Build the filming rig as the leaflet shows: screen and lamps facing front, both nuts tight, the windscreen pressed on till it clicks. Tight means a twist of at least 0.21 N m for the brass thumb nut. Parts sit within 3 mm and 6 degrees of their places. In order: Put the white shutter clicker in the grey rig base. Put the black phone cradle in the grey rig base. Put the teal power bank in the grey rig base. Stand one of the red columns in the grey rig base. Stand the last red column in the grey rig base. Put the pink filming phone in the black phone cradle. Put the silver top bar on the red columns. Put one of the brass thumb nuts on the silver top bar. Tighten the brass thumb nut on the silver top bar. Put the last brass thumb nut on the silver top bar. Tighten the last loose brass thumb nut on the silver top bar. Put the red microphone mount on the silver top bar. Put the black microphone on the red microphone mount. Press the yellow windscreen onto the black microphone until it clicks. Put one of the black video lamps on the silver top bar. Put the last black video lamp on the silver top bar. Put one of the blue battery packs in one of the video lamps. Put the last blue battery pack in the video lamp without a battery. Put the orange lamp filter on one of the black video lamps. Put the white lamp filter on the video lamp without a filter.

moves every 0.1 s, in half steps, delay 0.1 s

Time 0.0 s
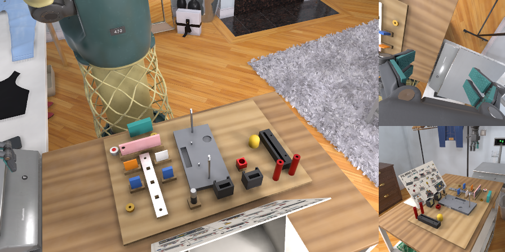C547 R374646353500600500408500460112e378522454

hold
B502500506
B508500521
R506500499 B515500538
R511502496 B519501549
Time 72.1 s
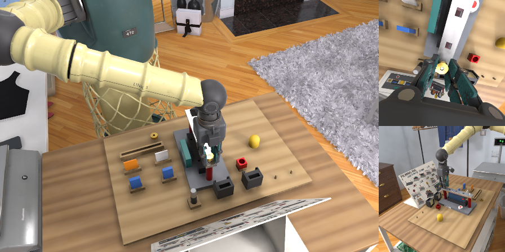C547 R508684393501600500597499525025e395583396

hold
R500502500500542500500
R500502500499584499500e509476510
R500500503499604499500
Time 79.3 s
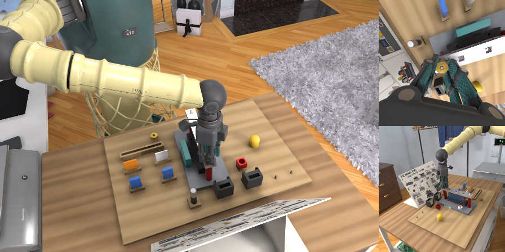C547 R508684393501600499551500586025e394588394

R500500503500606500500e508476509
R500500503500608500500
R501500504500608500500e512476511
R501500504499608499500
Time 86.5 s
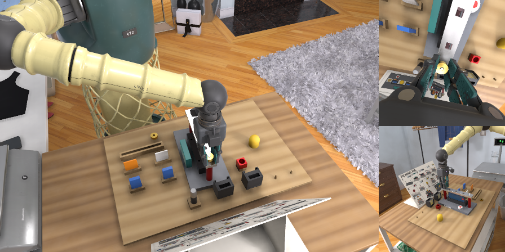C547 R508685393500600499599500516023e396584396

R501500501499606499500e511472512
R501500501499606499500
R501500501500606500500e516470515
R500500503500606500500
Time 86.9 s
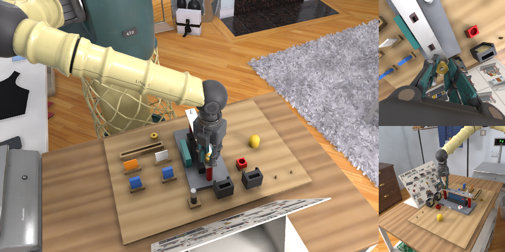C547 R508685393500600500575500433023e399576400

R500500503499606499500e516468518
R500500503499608501500
R500500503499610501500e521466521
R500500503499610501500
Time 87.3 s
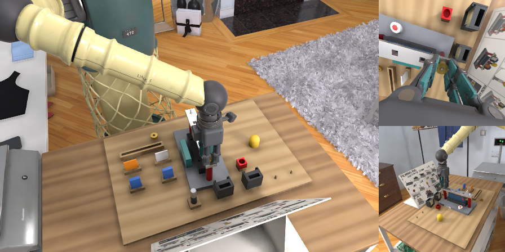C547 R508685393499600500504500400023e403569404

R500500503500610500500e524462527
R500500503499612501500e528460531
R500500503499614501500
R500500503499616501500e535456539
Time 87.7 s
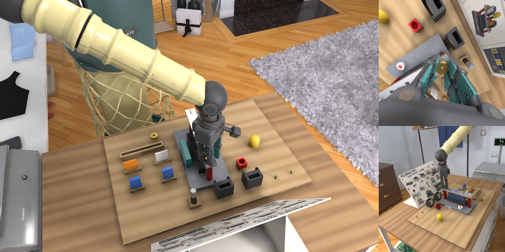C547 R508685393500600501429500430023e409560410

R500500503499616501500
R500500503499618501500e540456545
R500500503499618501500
R500498503499616501500e548460554
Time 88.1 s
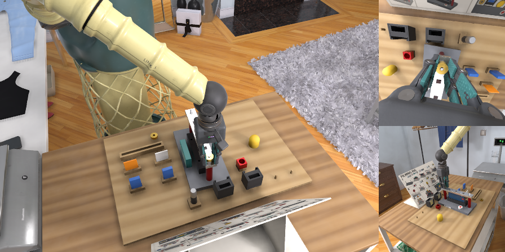C547 R508685393500600501400500509022e418552419

R500498503499616501500
R500498503499616501500e553466560
R500498503499616501500
R500498503499590501500e544476549
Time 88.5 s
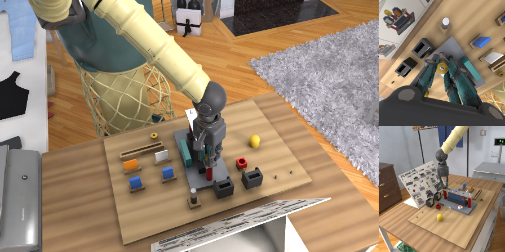C547 R508685393501600501434500575022e426546428

R500498503499544501500
R500498503499512501500
hold
hold
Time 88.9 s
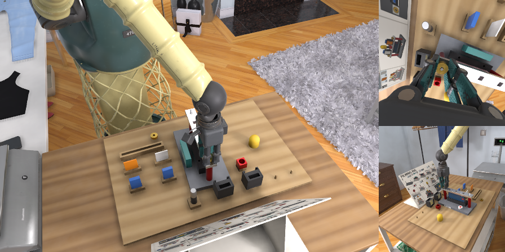C547 R508685393501600500470500596022e432543435

R500498503500498500515
R500498503500498500513
hold
hold
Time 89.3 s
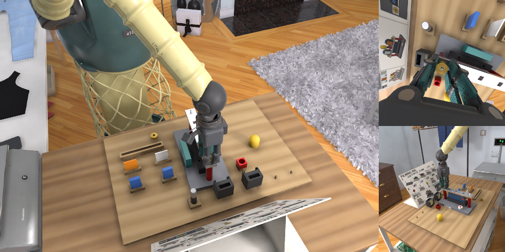C547 R508685394501600500470500595038e431543435

R500500500500474500500
R500500500500428500500e465516461
R500500500500394500500
R499500499501384501500e447534440
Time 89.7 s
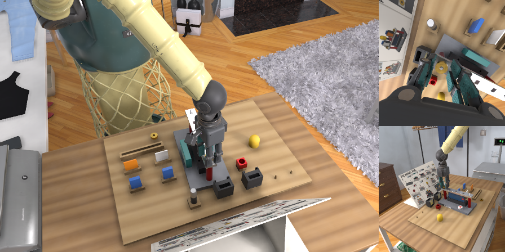C547 R508685394500600500439500579036e426546428

R500500500501384501500
R501502501500384500500e451540445
R501500501501384499500
R500500500501384501500e457544452
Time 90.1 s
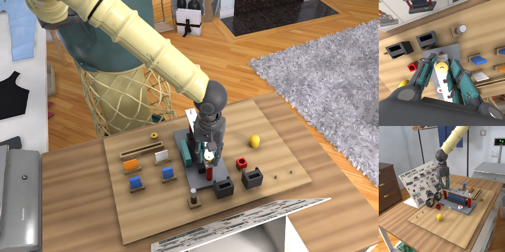C547 R508685394500600500400500504036e415554417

R500500500501384501500
R500500500500384500500e461544459
R500500500500386500500
R500500500501388501500e472542469
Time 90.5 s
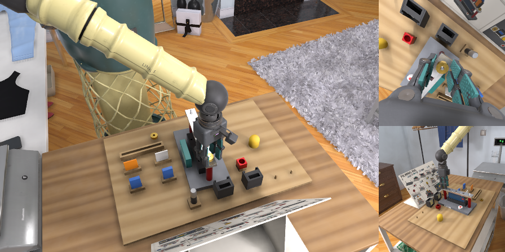C547 R508685394499600500432500427036e407563408

R501500501501388501500
R501502501501388501500e476540473
R501500501501390499500
R500502500501392499500e477536477
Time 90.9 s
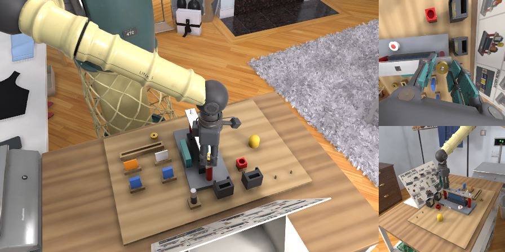C547 R508685394499600500509500400036e402572402

R500500500500394500500e480534480
R500500500500394500500
R501500501500394500500e484530485
R500500503501394501500
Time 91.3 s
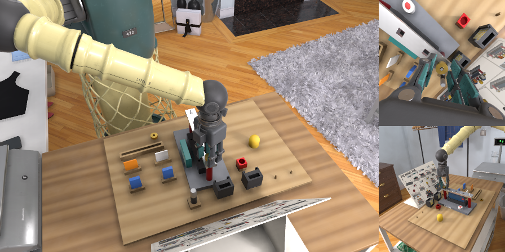C547 R508685393500600499577500437036e398578399

R500500500501394501500e485530486
R500500500500394500500e485530486
R500500500500394500500e487530488
R500500500500394500500
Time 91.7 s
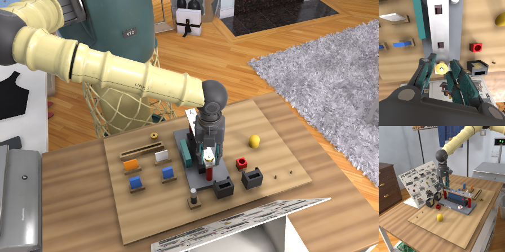C547 R508685393500600499600500501036e396583396

R501500501500396500500e488526489
R501500501500396500500
R500502500501394501500e492526491
R500500500501404501464
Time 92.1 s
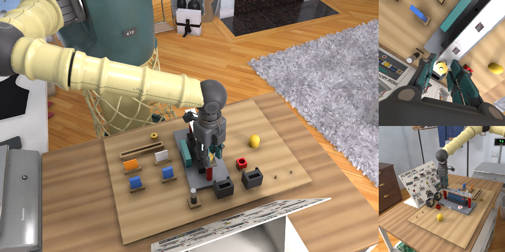C547 R508685393501600499570500571036e394588394

R500500500500442500500
R500498500500480500500
R501498501
R501498501500510500500e499504499
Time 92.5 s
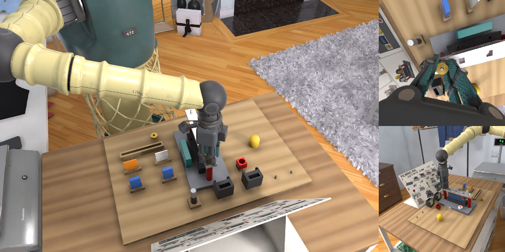C547 R508685393500600500532500595022e393591394

R501498501499548499500e501496501
R501498501499586499500
R501498501499604499500e509478508
R501498501500606500500
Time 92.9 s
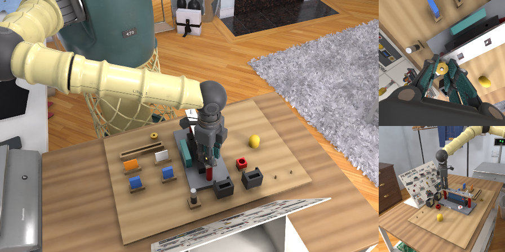C547 R508685393500600500561500579022e393590394

R501498501499606499500e511474509
R501498501499606499500
R501498501500606500500e512474511
R500498503500606500500
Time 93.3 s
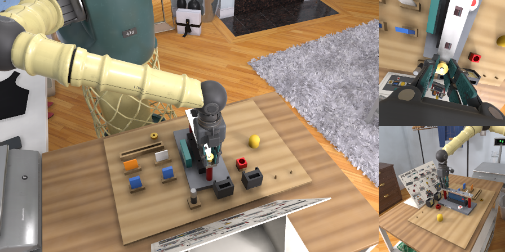C547 R508685393500600499600500502022e396583397

R500498503500606500500e512472513
R500498503499606501500e513476512
R500498503499606501500
R500498503499606499500e517466517
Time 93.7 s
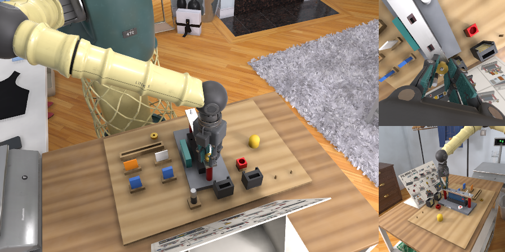C547 R508685393500600500578500438022e398579399

R500498503499606499500
R500498503499608501500e520466520
R500498503499610501500
R500498503499612501500e523462525
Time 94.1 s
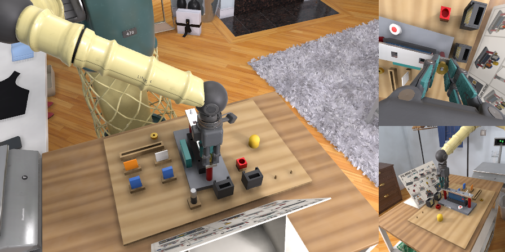C547 R508685393499600500500500400022e403570404

R500498503499612501500
R500498503499612501500e528458531
R500498503499616501500
R500498503499616501500e533456537
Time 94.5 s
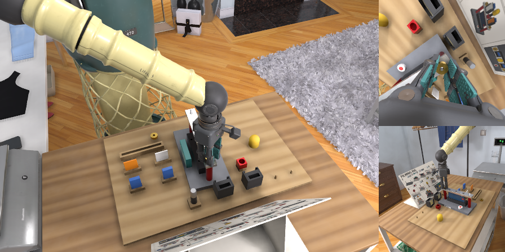C547 R508685393500600501434500425022e407564408

R498498504499616501500
R498498504499616501500e540456545
R498498504499618501500
R498498504499618501500e548458554
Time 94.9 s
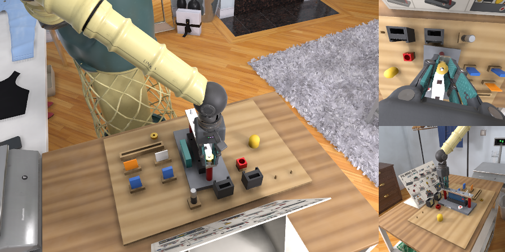C547 R508685393500600501401500513022e417552419

R498498504499616501500
R498498504499616501500e552464558
R498496504499616501500
R498496504499582501500
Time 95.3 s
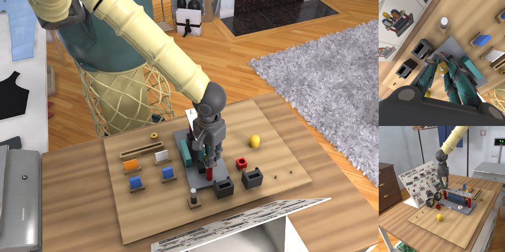C547 R508685393501600501446500584022e428545431

R498496504499536501500
hold
hold
R499498501500500500500
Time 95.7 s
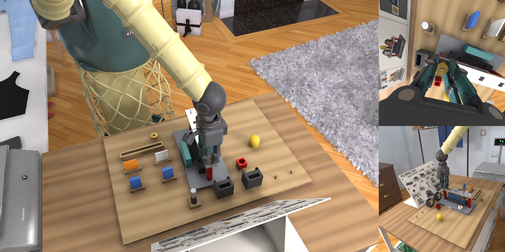C547 R508685393501600500471500596022e431544434

hold
hold
hold
R500500500500500500500
hold
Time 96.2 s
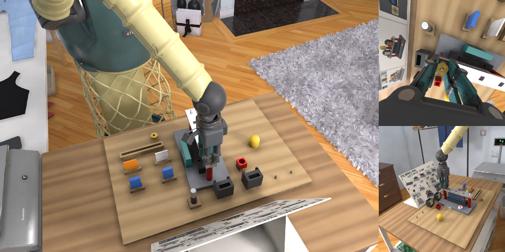C547 R508685393501600500471500596022e431544434

hold
hold
R500500500500500500514
R500500500500500500513
hold
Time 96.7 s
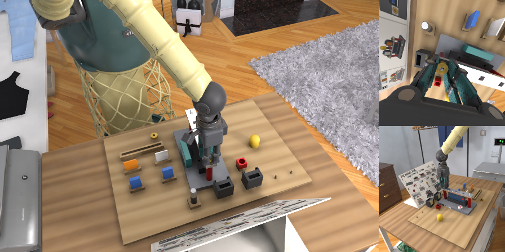C547 R508685393501600500471500596030e431544434

hold
R500498503500496500500
R500498503500458500500
R500498503500412500500e459518457
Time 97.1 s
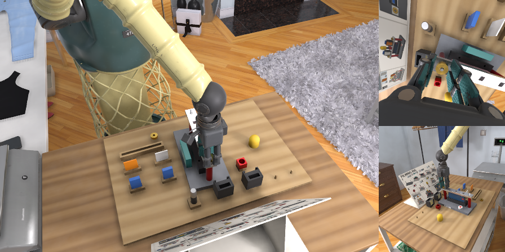C547 R508685393501600500470500596035e431544434

R499498501501388501500
R499498499501384501500e447534443
R501500501500384500500
R501500501500384500500e452540446
